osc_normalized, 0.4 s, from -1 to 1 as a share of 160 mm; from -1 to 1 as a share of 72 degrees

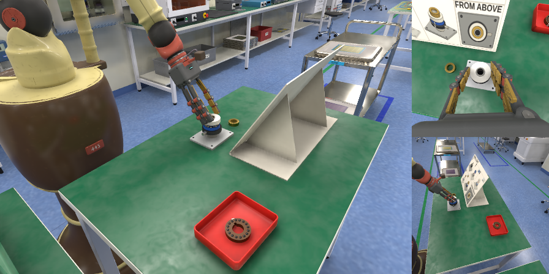R 452 282 95, 55 10 -83, 18 -98 0, 55. Camera 908 -298 486, -53 65 -55, 78 62 -3

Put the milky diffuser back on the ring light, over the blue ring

[-0.001, 0.005, -0.048, 0.000, 0.000, 0.000, 0.32]
